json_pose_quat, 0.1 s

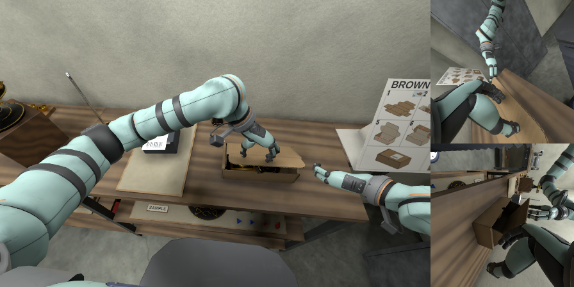R 376 -278 115, 76 -10 -65, 13 99 0, 39, tips 13 13 104, 18 65 105, 3 65 105. L 377 -72 158, 0 0 -100, 9 100 0, 50, tips 13 -8 105, 18 -71 105, 3 -71 105. Base. Head 6 50. Camera 101 6 577, 59 7 -81, 10 -99 -1
{"right": {"position": [0.376, -0.278, 0.115], "rotation": [0.420, 0.059, 0.905, -0.026], "gripper": 0.039, "thumb": [0.013, 0.013, 0.104], "index": [0.018, 0.065, 0.105], "middle": [0.003, 0.065, 0.105]}, "left": {"position": [0.377, -0.072, 0.158], "rotation": [0.001, 0.046, 0.999, 0.000], "gripper": 0.050, "thumb": [0.013, -0.008, 0.105], "index": [0.018, -0.071, 0.105], "middle": [0.003, -0.071, 0.105]}, "base": [0.000, 0.000, 0.000], "head": [0.105, 0.872]}

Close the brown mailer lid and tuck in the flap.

{"right": {"position": [0.376, -0.277, 0.115], "rotation": [0.421, 0.060, 0.904, -0.027], "gripper": 0.040}, "left": {"position": [0.377, -0.072, 0.157], "rotation": [0.001, 0.047, 0.999, 0.001], "index": [0.017, -0.071, 0.105]}}
